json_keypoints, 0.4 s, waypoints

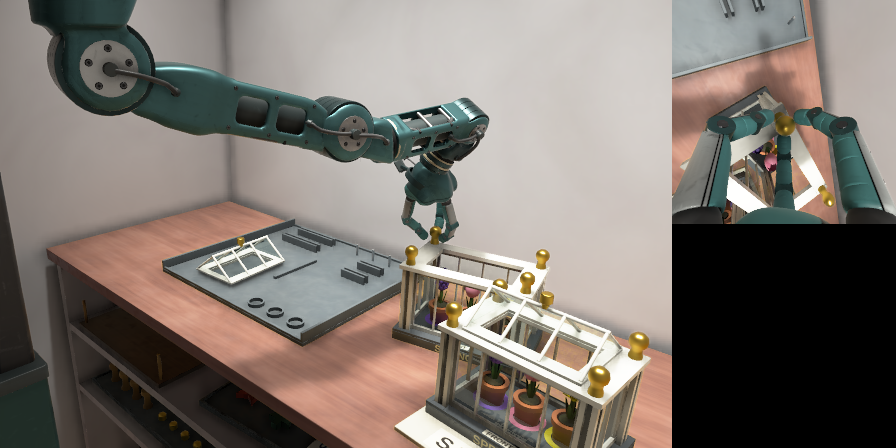R 683 -98 186, 35 5 -94, 69 -69 22, 28, tips 0 -22 152, 19 11 153, -19 11 153. Base. Camera -224 -667 573, 69 64 -34, 69 -73 2
{"arm": {"points": [641.3, -104.6, 297.9, 666.8, -81.7, 180.5, 699.5, -114.8, 190.8], "thumb": [0.0, -22.4, 152.4], "index": [19.2, 11.1, 152.6], "middle": [-18.8, 10.9, 152.5]}, "base": [0.0, 0.0, 0.000]}

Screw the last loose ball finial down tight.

{"arm": {"points": [641.1, -104.7, 297.8, 668.1, -83.3, 180.8, 698.1, -113.6, 190.4], "thumb": [0.0, -19.4, 152.4], "index": [16.3, 9.1, 152.6], "middle": [-16.2, 9.1, 152.6]}}
